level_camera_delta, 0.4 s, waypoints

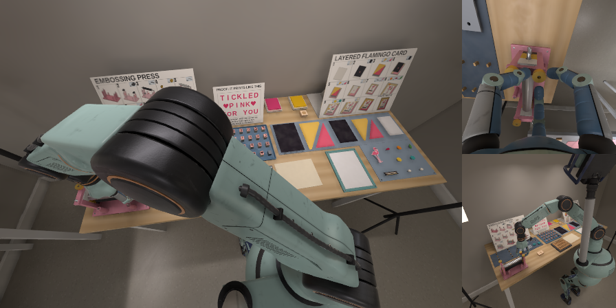R -361 547 149, 0 100 -1, -28 -1 -96, 31, tips 0 -24 146, 20 11 146, -21 12 147. Base. Camera 694, 0 88 48, 100 0 0

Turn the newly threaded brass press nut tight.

R500506500500389502499t500501500i499500500m500500500
